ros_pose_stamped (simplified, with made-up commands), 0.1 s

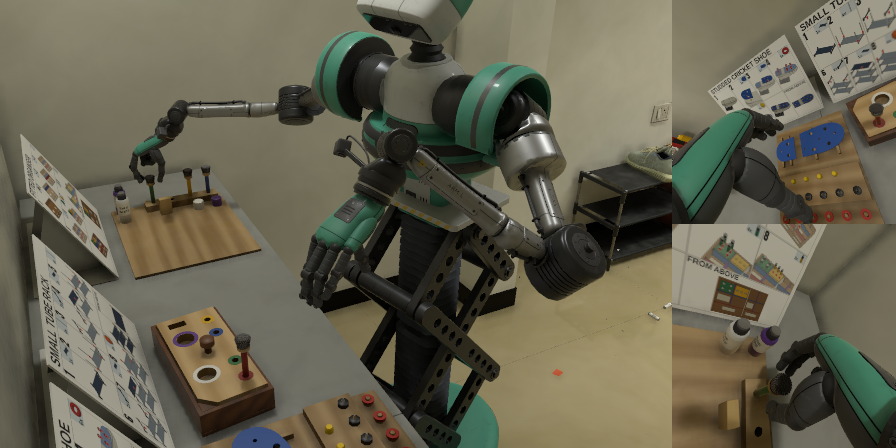R 299 -787 108, 0 -1 -100, 70 -71 0, 40, tips 15 19 124, 23 74 126, 7 74 125, -10 40 66, -21 39 60. L 456 229 314, 0 0 -100, -100 0 0, 96, tips 15 12 123, 21 -106 124, 4 -106 125, -13 -107 122, -28 -104 102. Base. Camera 995 864 844, -57 -68 -46, -76 65 -1
right_pose: {position: {x: 0.2995, y: -0.7865, z: 0.1078}, orientation: {x: 0.925, y: 0.379, z: -0.003, w: 0.003}}
right_gripper: {position: 0.0400}
right_thumb: {thumb_x: 0.0153, thumb_y: 0.0194, thumb_z: 0.1244}
right_index: {index_x: 0.0233, index_y: 0.0744, index_z: 0.1258}
right_middle: {middle_x: 0.0067, middle_y: 0.0744, middle_z: 0.1251}
right_ring: {ring_x: -0.0097, ring_y: 0.0401, ring_z: 0.0659}
right_little: {little_x: -0.0214, little_y: 0.0393, little_z: 0.0599}
left_pose: {position: {x: 0.4564, y: 0.2289, z: 0.3138}, orientation: {x: 0.707, y: -0.707, z: 0.000, w: 0.000}}
left_gripper: {position: 0.0960}
left_thumb: {thumb_x: 0.0151, thumb_y: 0.0120, thumb_z: 0.1231}
left_index: {index_x: 0.0211, index_y: -0.1057, index_z: 0.1242}
left_middle: {middle_x: 0.0040, middle_y: -0.1062, middle_z: 0.1253}
left_ring: {ring_x: -0.0125, ring_y: -0.1069, ring_z: 0.1215}
left_little: {little_x: -0.0281, little_y: -0.1044, little_z: 0.1022}
base: {forward: 0.0000, left: 0.0000, turn_left: 0.000}

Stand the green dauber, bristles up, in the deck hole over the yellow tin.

right_pose: {position: {x: 0.2998, y: -0.7860, z: 0.1066}, orientation: {x: 0.925, y: 0.379, z: -0.003, w: 0.004}}
right_gripper: {position: 0.0401}
right_thumb: {thumb_x: 0.0153, thumb_y: 0.0192, thumb_z: 0.1244}
right_ring: {ring_x: -0.0098, ring_y: 0.0407, ring_z: 0.0659}
right_little: {little_x: -0.0212, little_y: 0.0394, little_z: 0.0600}
left_pose: {position: {x: 0.4562, y: 0.2293, z: 0.3139}, orientation: {x: 0.707, y: -0.707, z: 0.000, w: 0.000}}
